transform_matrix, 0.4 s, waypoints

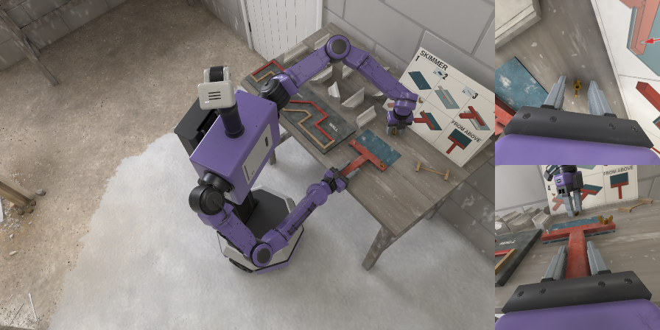R 421 231 868, 36 92 -17, 93 -36 0, 37. L 515 477 868, 0 0 -100, 88 48 0, 43. Base. Camera 577 -523 2266, -35 36 -87, 86 49 -14
right matrix: 0.061 0.932 0.357 0.421 0.160 -0.362 0.918 0.231 0.985 0.001 -0.171 0.868; gripper: 0.037
left matrix: -0.482 0.876 0.000 0.515 0.876 0.482 0.002 0.477 0.002 0.001 -1.000 0.868; gripper: 0.043
base: 0.000 0.000 0.000

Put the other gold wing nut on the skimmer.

right matrix: 0.063 0.932 0.356 0.421 0.158 -0.362 0.919 0.232 0.985 -0.001 -0.170 0.868; gripper: 0.000
left matrix: -0.481 0.877 0.001 0.515 0.877 0.481 0.002 0.476 0.001 0.002 -1.000 0.867; gripper: 0.003
